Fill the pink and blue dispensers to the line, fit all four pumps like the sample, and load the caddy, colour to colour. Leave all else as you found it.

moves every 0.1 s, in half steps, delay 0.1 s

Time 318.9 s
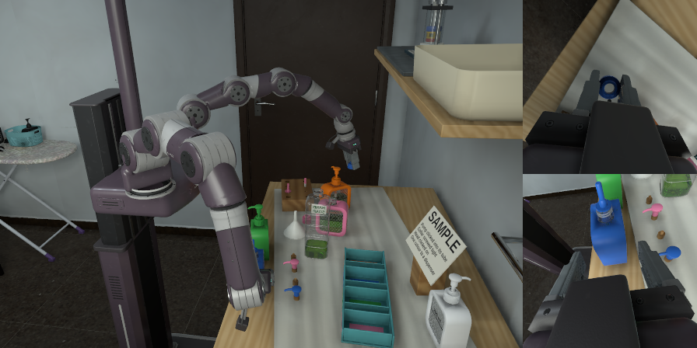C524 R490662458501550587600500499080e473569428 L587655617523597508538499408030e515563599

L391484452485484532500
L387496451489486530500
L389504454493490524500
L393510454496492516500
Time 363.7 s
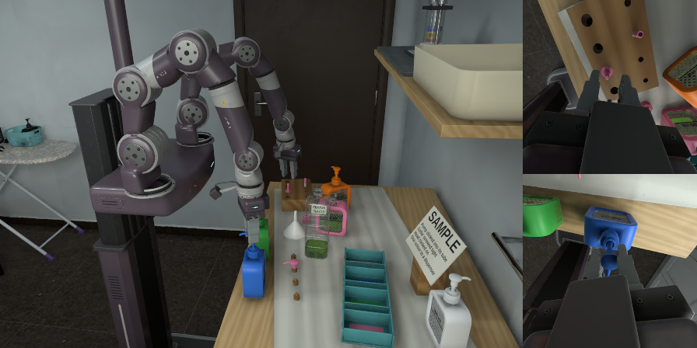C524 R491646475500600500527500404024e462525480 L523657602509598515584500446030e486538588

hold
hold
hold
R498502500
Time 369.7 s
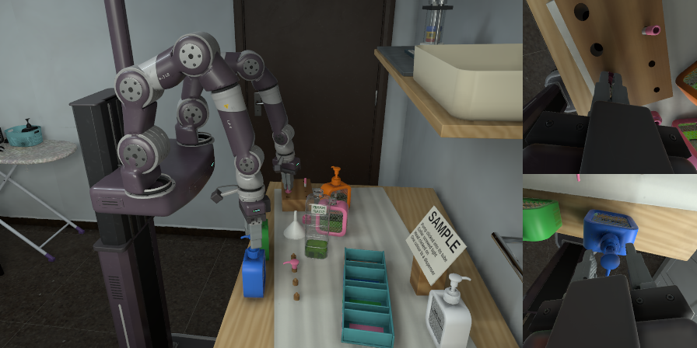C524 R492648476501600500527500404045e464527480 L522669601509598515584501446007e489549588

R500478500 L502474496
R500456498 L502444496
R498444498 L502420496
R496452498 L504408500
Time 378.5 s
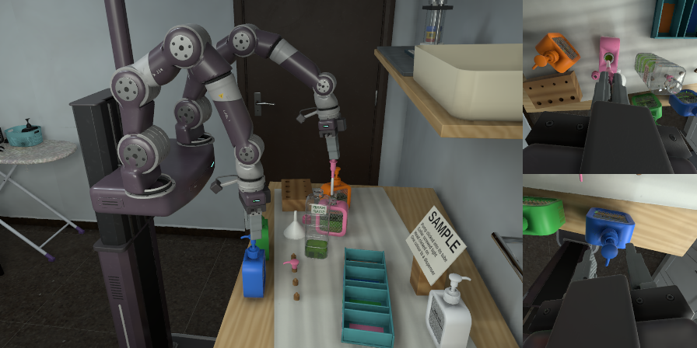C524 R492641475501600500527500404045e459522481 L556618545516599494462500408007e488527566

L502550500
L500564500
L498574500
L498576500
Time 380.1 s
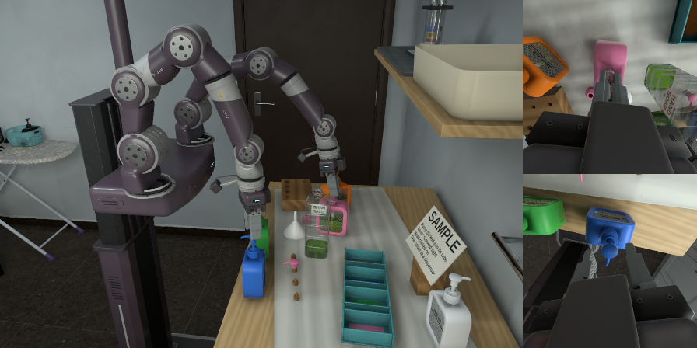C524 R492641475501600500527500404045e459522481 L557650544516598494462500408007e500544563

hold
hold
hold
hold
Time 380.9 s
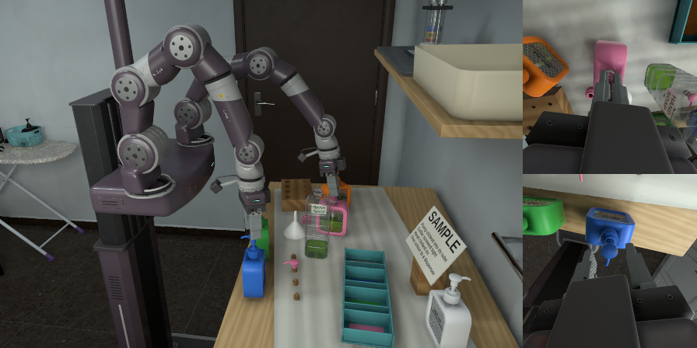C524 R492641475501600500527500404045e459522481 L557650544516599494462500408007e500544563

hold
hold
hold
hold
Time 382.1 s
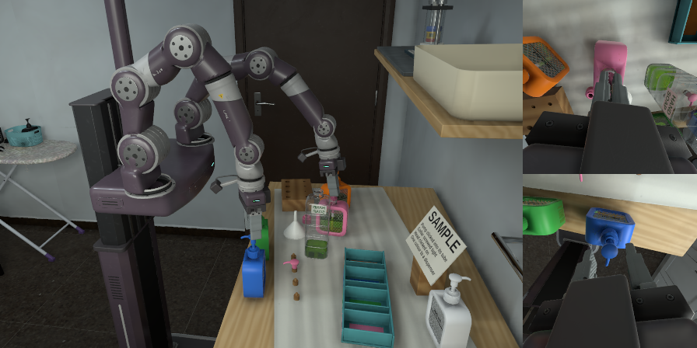C524 R492641475501600500527500404045e459522481 L557650544516599494462500408007e500544563

hold
hold
hold
hold
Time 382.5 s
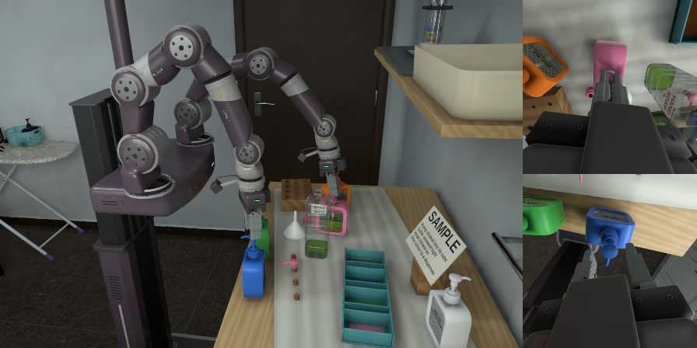C524 R492641475501600500527500404045e459522481 L557650544516599494462500408007e500544563

hold
hold
hold
hold
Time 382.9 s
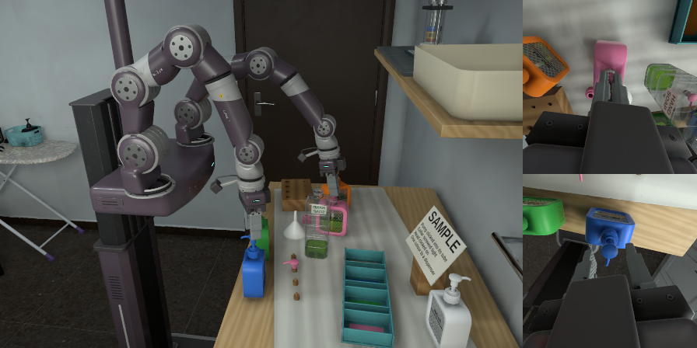C524 R492641475501600500527500404045e459522481 L557650544516599494462500408007e500544563

hold
L498502502500500500523
hold
hold
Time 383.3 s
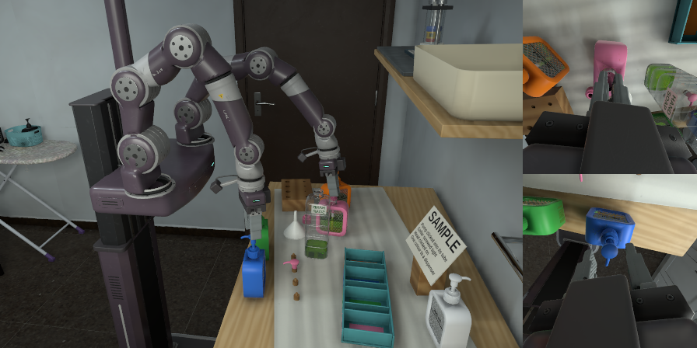C524 R492641475501600500527500404045e459522481 L557650544516599494462500408024e500544563

hold
hold
L496478500
L498448500500500500514
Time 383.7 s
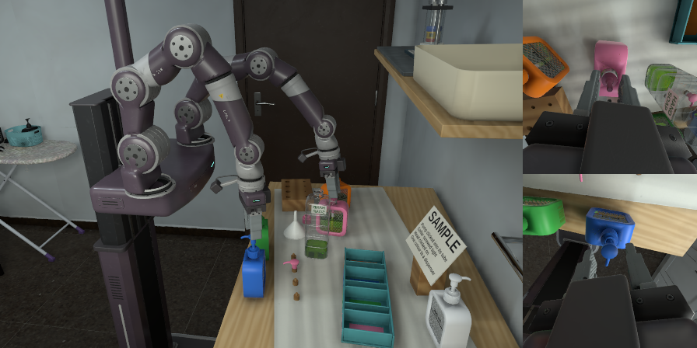C524 R492641475501600500527500404045e459522481 L557650544516599494462500408030e500544563

L496418500498496500500
L492400502496492502500
L472404511492482506500
L443426525488470510500
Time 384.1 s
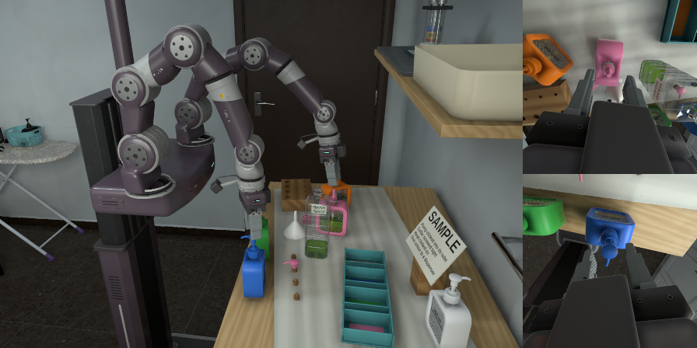C524 R492641475500600500527500404045e459522481 L556636544516598493464499407044e494535564

L423468536486460514500
L411512546486450518500
L411546552492440520500
L415562554498432522500
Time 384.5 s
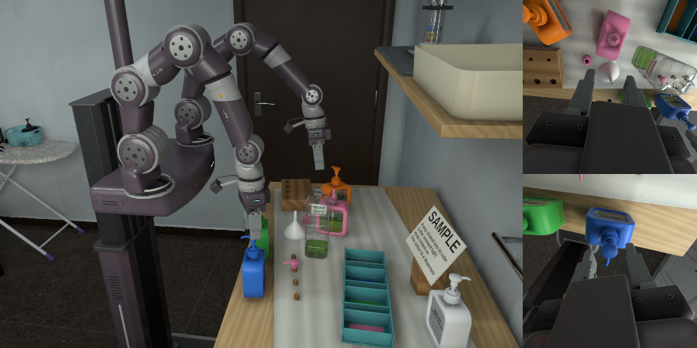C524 R492641475501600500527500404045e459522481 L542628551511599487491488401044e485526570

L421570552506424522500
L427576552514418518500
L439584549518412516500
L451592541516408512500
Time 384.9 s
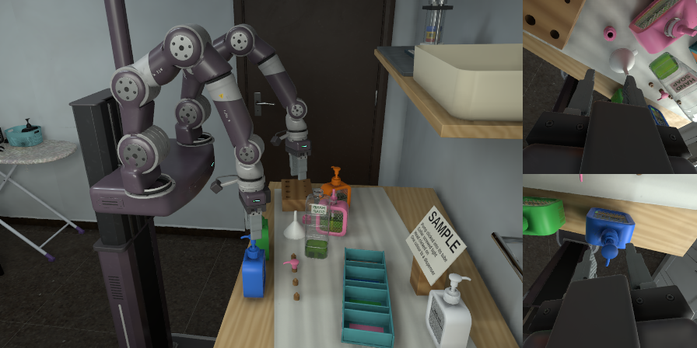C524 R492641475500600500527500404045e459522481 L526643563502600493544493411044e485528573

L481594524508404508500
L518590504502404504500
L544574487498412500500
L559556477496422498500
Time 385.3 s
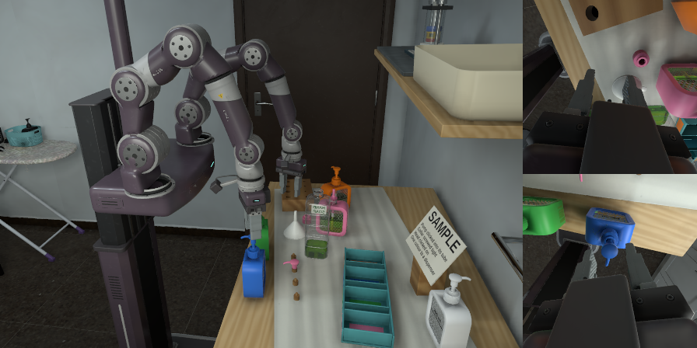C524 R492641475501600500527500404045e459522481 L522662568496600499591503459044e496541573

R496498500 L559540475498436494500
L555532477504446494500
L538520485506464494500
hold
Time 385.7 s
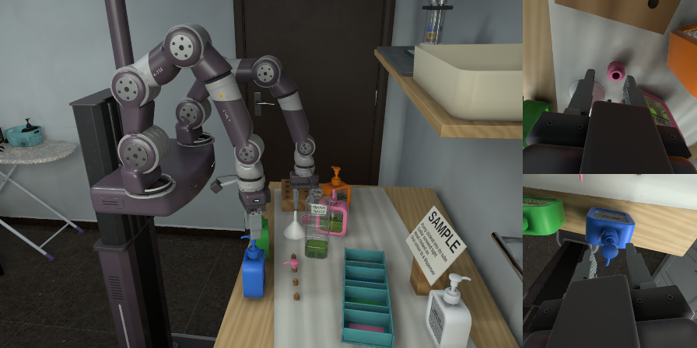C524 R492641476501600500527500404045e459522481 L534673563498600498600502507044e504552570

L504498498
L500496500500500498500
hold
hold
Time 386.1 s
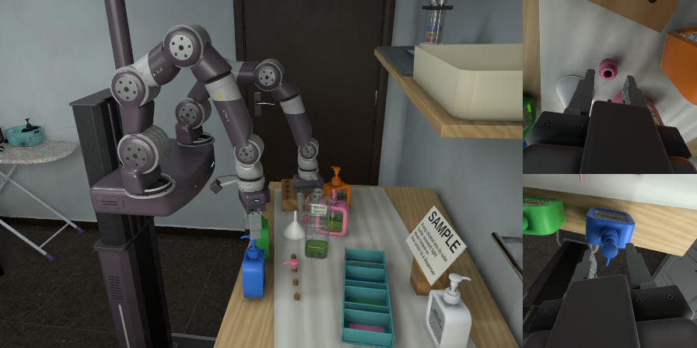C524 R492641475501600500527500404045e459522481 L536674562500600500599500513044e505554569

hold
hold
hold
hold
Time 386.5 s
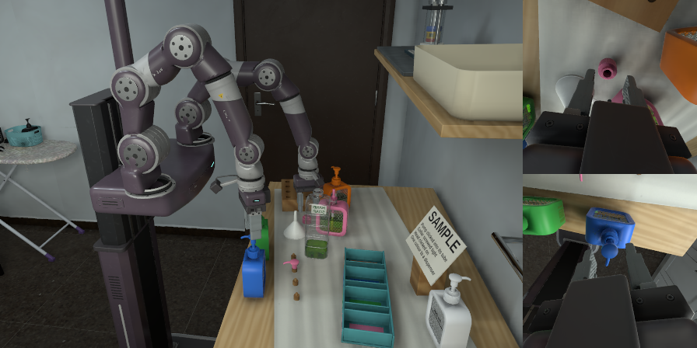C524 R492641475500600500527500404045e459522481 L536674562500600500599500513044e505554569

L494520500
L490538500
L492546500
L496538500
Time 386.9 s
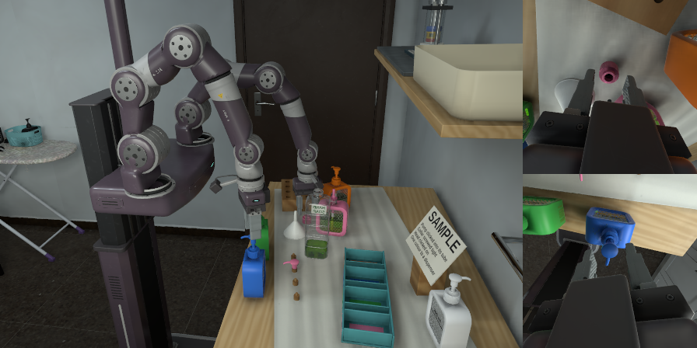C524 R492641475501600500527500404045e459522481 L536678562500600500599500513044e506557568

L498528500
L498520500
L500512500
L498506500
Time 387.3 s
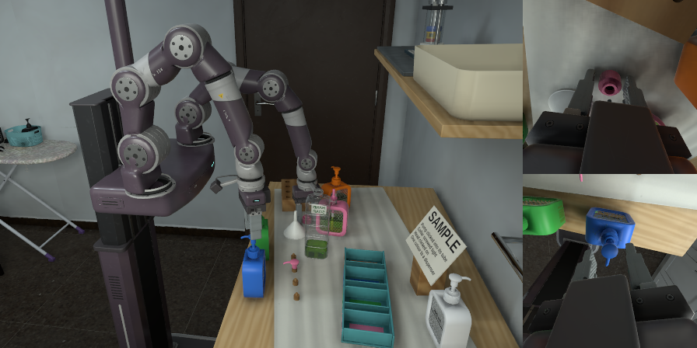C524 R492641475501600500527500404045e459522481 L535685562500600500599500513044e508563568

L498502500
hold
L498500500500500500460
L498500500500500500460
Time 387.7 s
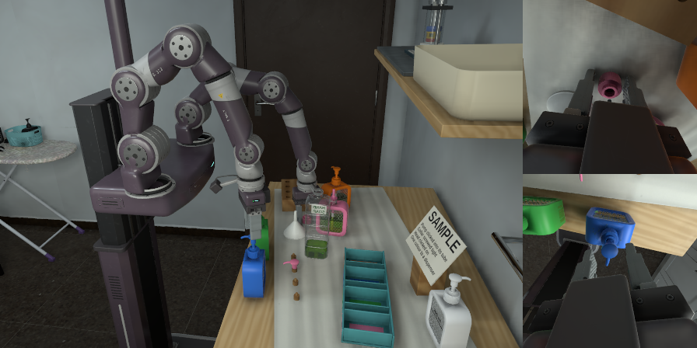C524 R492641475501600500527500404045e459522481 L535685562500600500599500513044e508564568

L502500500500500498469
hold
hold
L500500502500500500500
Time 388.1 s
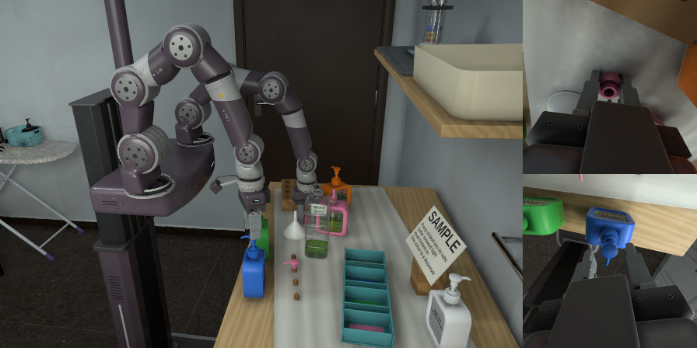C524 R492641475501600500527500404045e459522481 L535686562500600500599500513031e508564568

hold
hold
hold
hold
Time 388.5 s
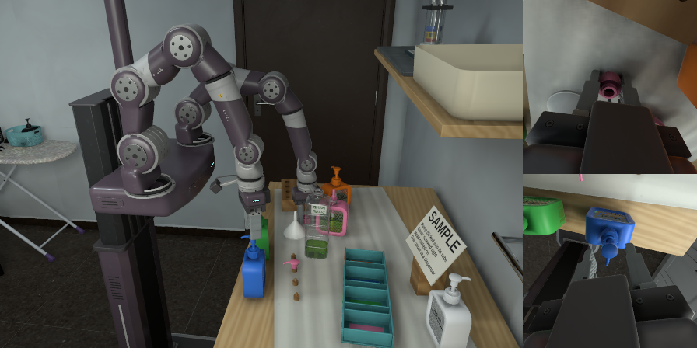C524 R492641475501600500527500404045e459522481 L535686562500600500599500513031e508564568

hold
hold
hold
hold
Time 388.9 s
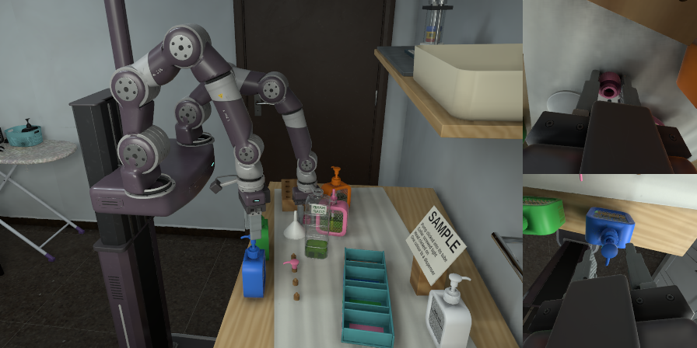C524 R492641475501600500527500404045e459522481 L535686562500600500599500513031e508564568

hold
hold
hold
hold
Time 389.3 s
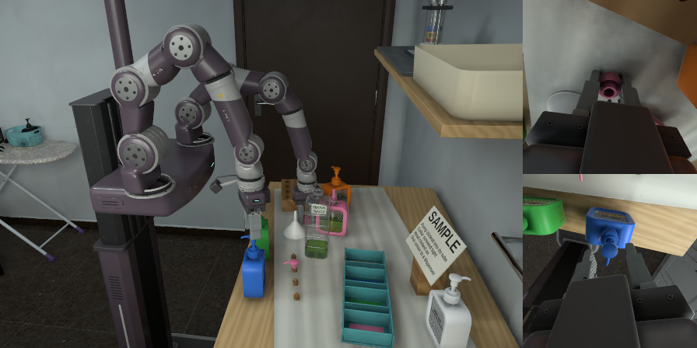C524 R492641475501600500527500404045e459522481 L535686562500600500599500513031e508564568

hold
hold
hold
hold
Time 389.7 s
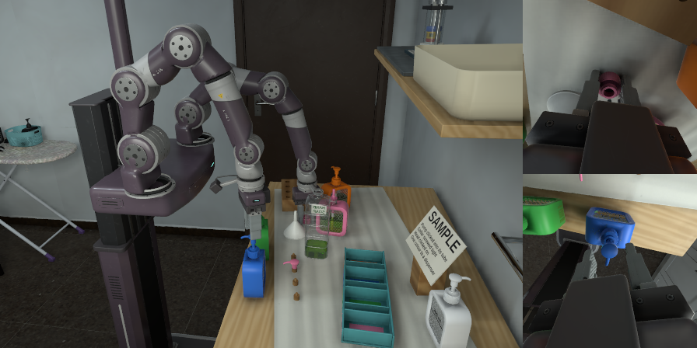C524 R492641475501600500527500404045e459522481 L535686562500600500599500513031e508564568

hold
hold
hold
hold
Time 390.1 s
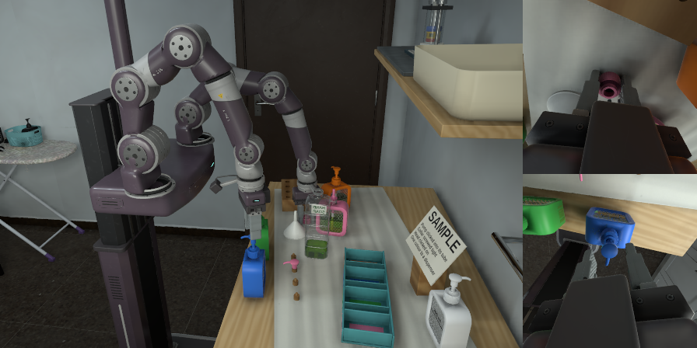C524 R492641475501600500527500404045e459522481 L535686562500600500599500513031e508564568

hold
hold
hold
hold
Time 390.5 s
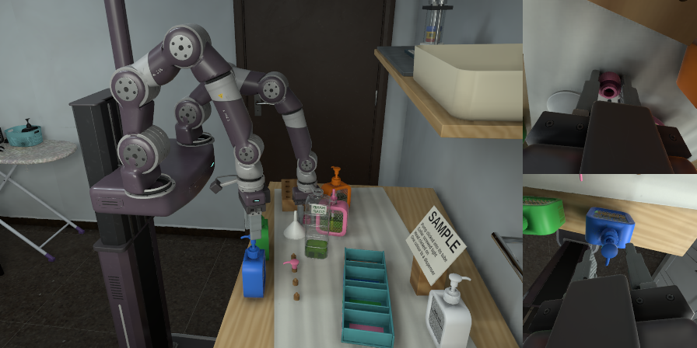C524 R492641475501600500527500404045e459522481 L535686562500600500599500513031e508564568

hold
hold
hold
hold
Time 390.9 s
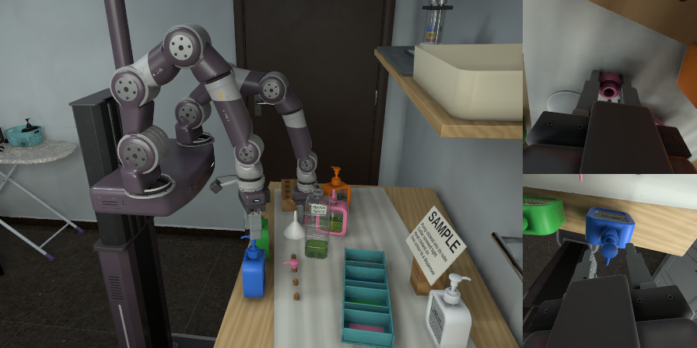C524 R492641475501600500527500404045e459522481 L535686562500600500599500513031e508564568

hold
hold
hold
hold
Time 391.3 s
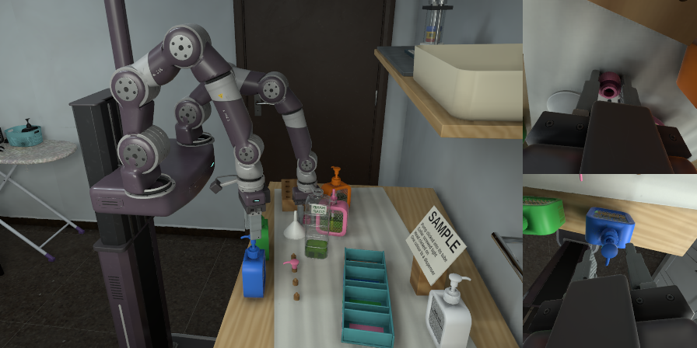C524 R492641475501600500527500404045e459522481 L535686562500600500599500513031e508564568

hold
hold
hold
R500498504500500500535 L500494500
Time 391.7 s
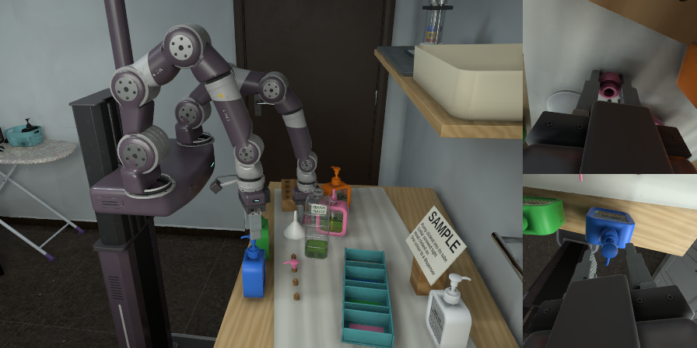C524 R492641475501600500527500404045e459522481 L535686562500600500599500513031e508564568

R511490524498502498500 L498470500
R527478549496504494500 L500440502
R536470569494504490500 L514418506
R542466581492506486500 L534412511
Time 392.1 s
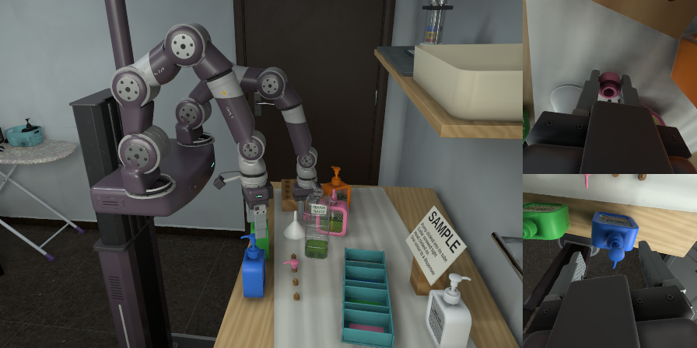C524 R495639480502600498526498403080e458521484 L536680562501600500599499513031e506558568

R546468589490508480500 L558420513
R548476591491510476500 L576426512
R548498591491512472500 L570420500500502502500
R544520589491512470500 L546412483498504502500
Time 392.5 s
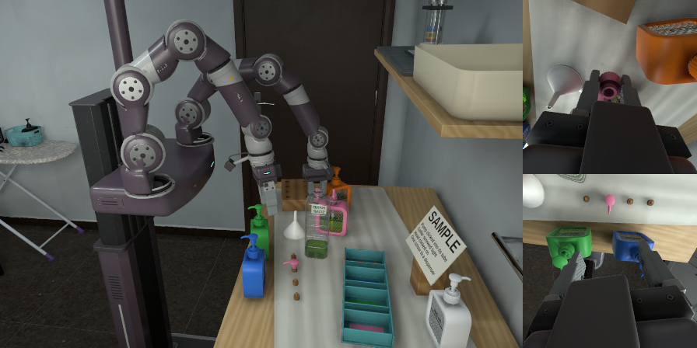C524 R505633498515598490519487403080e456521494 L547663564500600500599500513031e505550571

R534538581493512466500 L513406462500506502500
R528546569495512464500 L485406450502510502500
R527550561497512464500 L479412438502512502500
R529550557499510464500 L489426434500514504500
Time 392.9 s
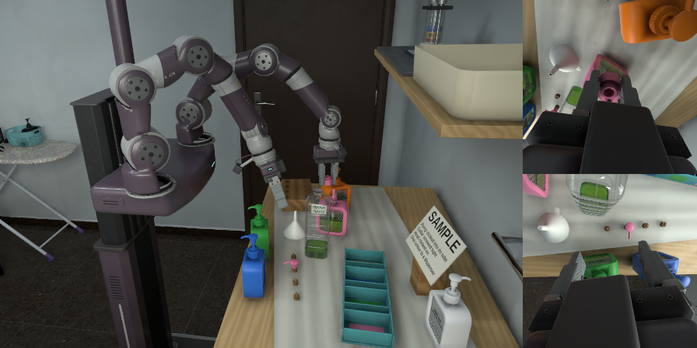C524 R514640514535592480506477403080e456532505 L552644558499600500600501509031e501540568

R535548557501510462500 L513466442496514502500
R539542557505510462500 L531508455494514500500
R539534557507510464500e505572540 L527540475498510496500e518526490
R541530557509510464500 L512550492502506494500
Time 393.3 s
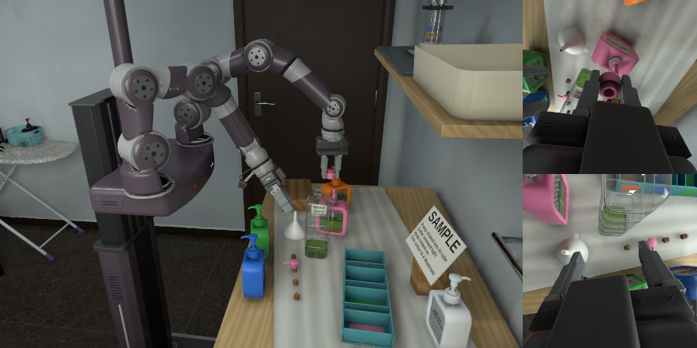C524 R521650526555580476492477403080e456549513 L554636546498600499600502499031e500539563

R541524559511512462500e513568546 L502534500
R541520559511512462500
R543518561511510464500 L496498498
R543514559513508468500
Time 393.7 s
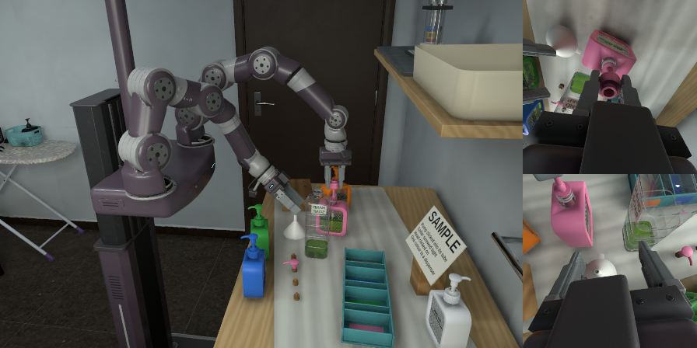C524 R530656538572565474478486403080e459564523 L556643545500600500600500496031e502544562

R539512553513506472500
R533508545511506476500
R519504526
R506500508502500494500
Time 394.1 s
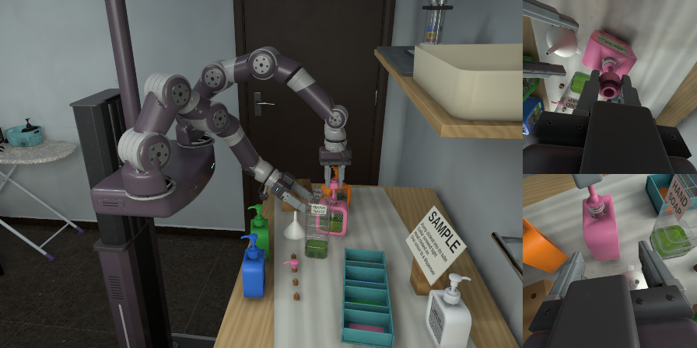C524 R538659549582552474471498404080e461577530 L556643545500600500600500496031e502544562

hold
hold
hold
hold
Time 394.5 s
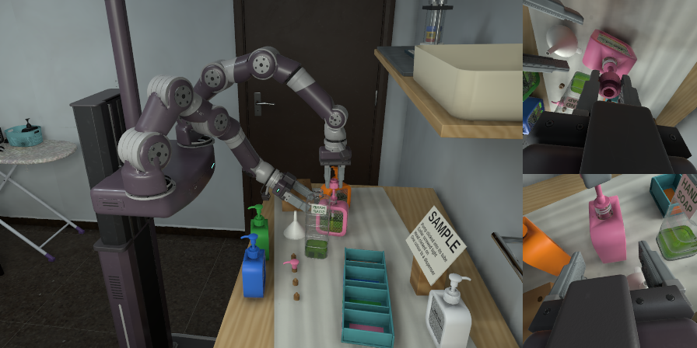C524 R539659551583550474470500404080e461579531 L555643545500600500600500496031e502544562

R498500498
hold
hold
hold
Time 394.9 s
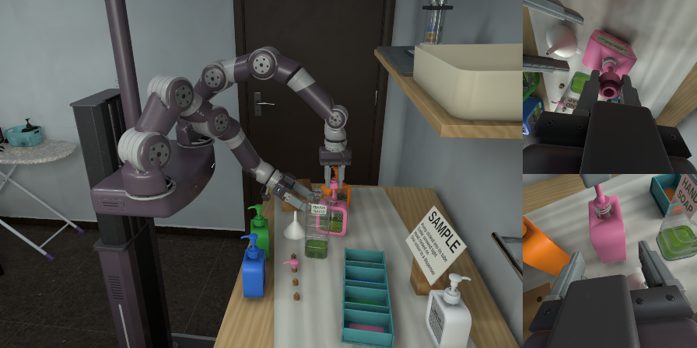C524 R539659550583550474471500404080e461579531 L556643545500600500600500496031e502544562

hold
hold
hold
hold
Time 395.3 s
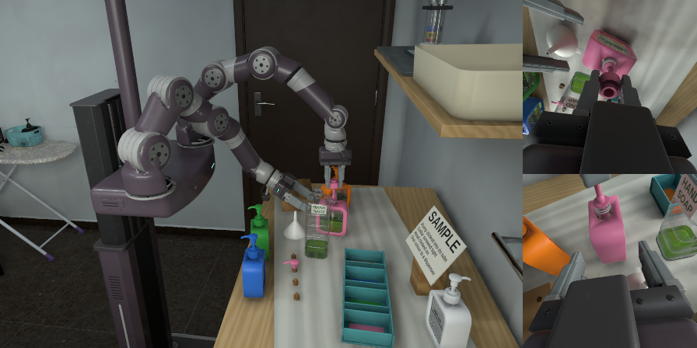C524 R539659550583550474471500404080e461579531 L555643545500600500600500496031e502544562

hold
R520502492500498500500
R542510487500496500500
R550518483
